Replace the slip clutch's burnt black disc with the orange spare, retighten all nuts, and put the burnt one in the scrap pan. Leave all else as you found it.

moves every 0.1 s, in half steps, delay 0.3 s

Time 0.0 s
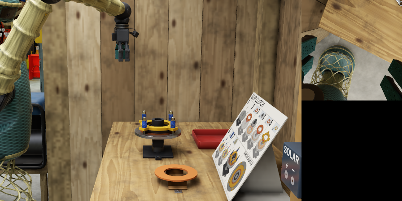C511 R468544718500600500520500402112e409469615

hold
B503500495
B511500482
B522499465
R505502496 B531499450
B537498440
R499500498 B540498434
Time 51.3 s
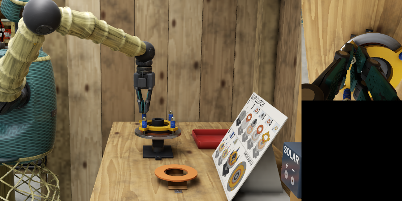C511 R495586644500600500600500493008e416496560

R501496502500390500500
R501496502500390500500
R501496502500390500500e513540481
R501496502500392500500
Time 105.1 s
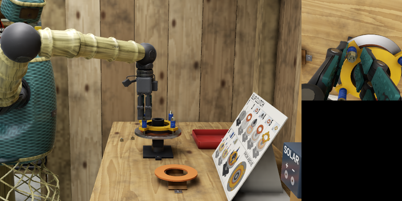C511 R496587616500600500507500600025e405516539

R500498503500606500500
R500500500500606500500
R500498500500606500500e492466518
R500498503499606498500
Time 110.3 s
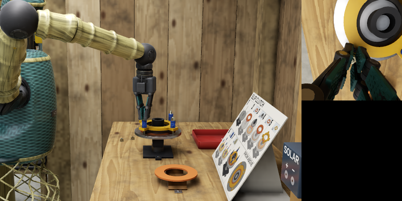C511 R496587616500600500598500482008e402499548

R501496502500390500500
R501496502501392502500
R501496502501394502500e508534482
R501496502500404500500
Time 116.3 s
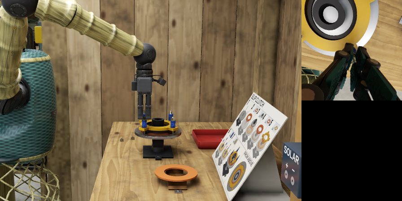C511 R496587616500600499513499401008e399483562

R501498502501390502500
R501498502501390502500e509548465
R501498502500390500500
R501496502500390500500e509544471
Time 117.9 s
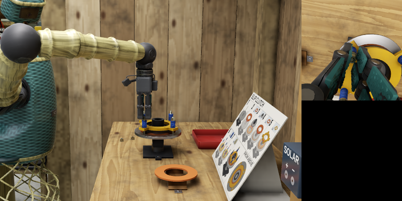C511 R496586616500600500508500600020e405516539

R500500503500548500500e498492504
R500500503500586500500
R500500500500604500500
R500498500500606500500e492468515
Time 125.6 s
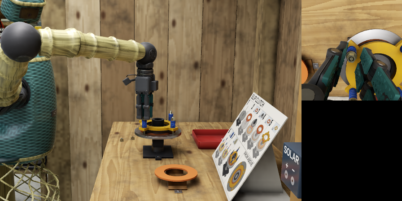C511 R496586617500600500539500592025e405515539

R500500500500606500500
R500498500500608500500e493464519
R500498503500608500500
R498498501500606500500e491462524
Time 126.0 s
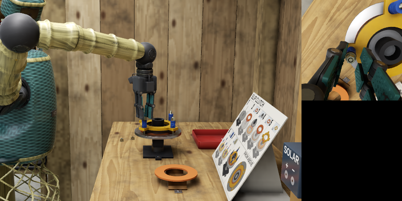C511 R496586617500600500593500537025e404509542

R498498501500608500500
R501500502499608498500e492458531
R501498502499610498500
R498500501500612500500
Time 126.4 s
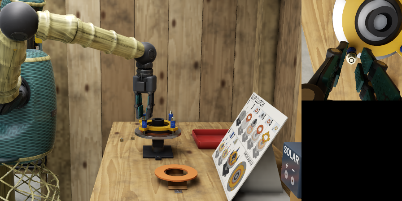C511 R496586617500600500591500459025e402500547

R498498501500612500500e491450545
R500498503500612500500
R500498500500612500500e492446555
R500498500500612500500
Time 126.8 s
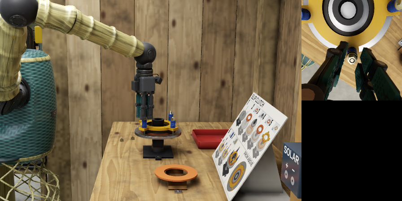C511 R496586617500600500532500405025e400490555

R498500501500612500500e496446568
R500500503500612500500
R500500500500604500500e497452575
R500498500500564500500
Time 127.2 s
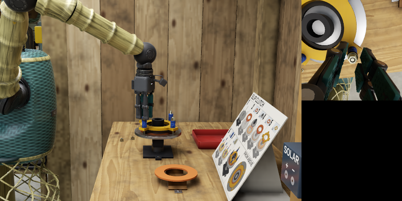C511 R496586617500600500450500413025e398478567

R500498500500524500500
hold
hold
R500500503497498500475
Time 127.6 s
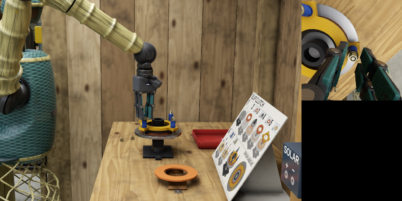C511 R496586617500600500410500457025e398469581

hold
R498500501500500500500
hold
hold
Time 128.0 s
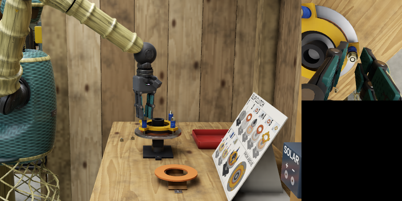C511 R496586617500600499410500457020e398468582

hold
R501498504500492500500
R501498504500454500500e501524459
R501496504500412500500
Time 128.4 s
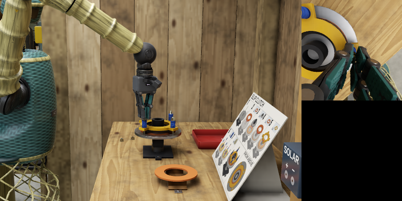C511 R496586616500600500410500457008e397468582

R500496503503394500500e502556418
R501496504503390500500
R501496504503388500500e506560428
R501494504501388502500e507562432
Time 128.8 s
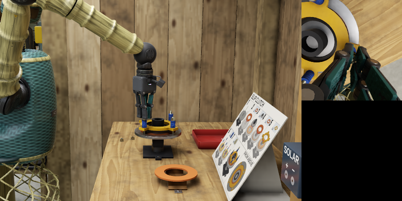C511 R496586616500600499436499423008e398473575

R501494504501388502500
R501494504503390500500e509556447
R501494504503388500500
R501492504501388502500e510552457
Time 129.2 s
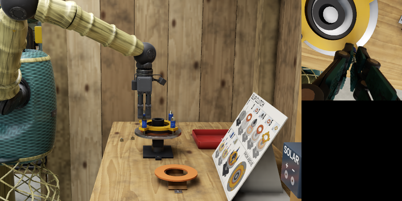C511 R496586616500600499512499401008e399485560

R501492504501390502500e508552461
R501492504503390500500e508548466
R501492504503388500500e506544471
R501492504502388499500e507542472
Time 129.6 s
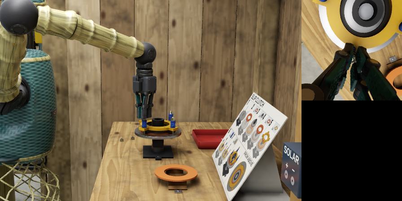C511 R496586616500600499581500441008e401496550

R501490504503388500500e507540475
R501490504503388500500e507538478
R501490504502392499500e507536481
R501490504502392499500e507532483
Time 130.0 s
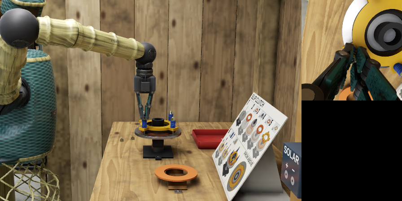C511 R496586616500600499598500519008e403505544

R501488504501394502500e505530485
R501488504500396500500e507530486
R501488504502420499500
R501498502503452500500
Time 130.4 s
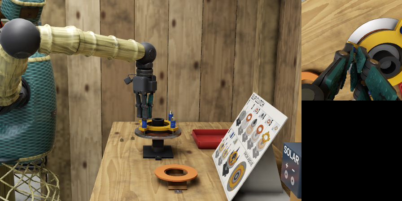C511 R496586616500600500555500584008e405512540

R501500502501478502500
R500500503500492500500
hold
hold
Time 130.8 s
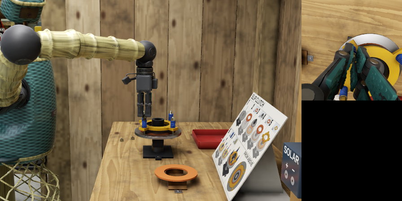C511 R496585616500600500508500600008e406517538

R501480510500508500500
R500460521500522500500
R498460552502550499500
R497476575500576500500e524450545
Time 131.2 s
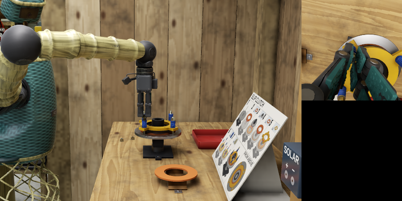C511 R496584617500600500507500600008e406517538

R499488586500590500500e532444557
R499496586500592500500e529442563
R497502588500596500500e528440568
R496508589502596499500e527440573
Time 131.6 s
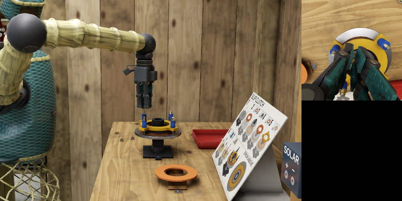C511 R496578629500600500548500588008e408509545

R497514588502596499500e526440578
R497520591502598499500e527442588
R497528591500598500500e528444595
R498540592500598500500e530446604
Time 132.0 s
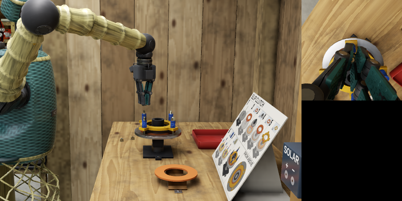C511 R495579647500600500593500536008e415496559

R499552589502596499500e531450611
R497568585502592499500e532460615
R496582578502586499500e536472617
R497598564502570499500e544490608
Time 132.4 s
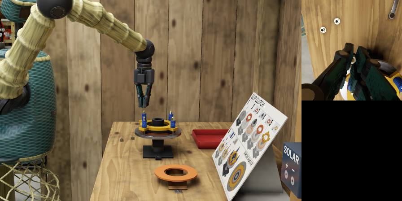C511 R495586667500600499593500464008e421483580

R500606548502552499500e548504594
R500606530502534499500e549518574
R499594517502520499500e543524552
R498572507e533524532
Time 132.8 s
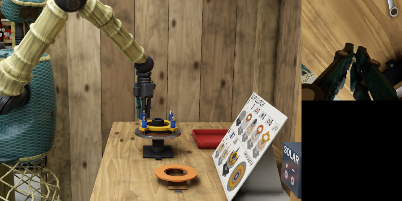C511 R494605682500600500559500419008e429477605

R498548501500502500500e522518518
R498524501e512510508
R500508500500500500518
hold
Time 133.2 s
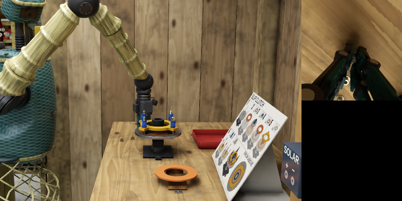C511 R494623685500600500547500412008e439481618

hold
hold
hold
hold
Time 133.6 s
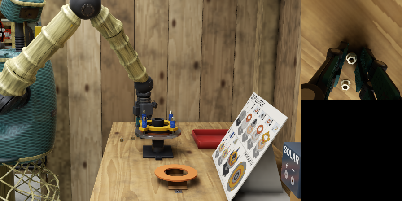C511 R494625686500600500547500412026e440483619

hold
hold
hold
R499500498
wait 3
R500476500
R502448499500502500500
